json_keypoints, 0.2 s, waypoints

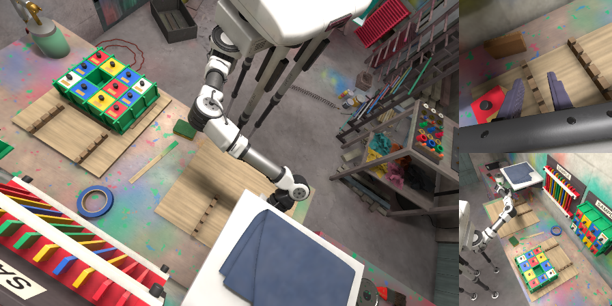R 551 589 1020, 72 9 -68, 14 -99 1, 36. Base. Camera 748 466 1753, -38 -16 -91, -78 59 22
{"arm": {"points": [464.1, 577.7, 1102.6, 547.0, 616.7, 1020.2, 554.6, 561.1, 1020.7]}, "base": [0.0, 0.0, 0.000]}

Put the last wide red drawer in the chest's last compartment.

{"arm": {"points": [455.3, 625.0, 1100.9, 533.2, 673.8, 1018.7, 547.1, 619.4, 1018.9]}, "base": [0.1, 0.0, 0.000]}
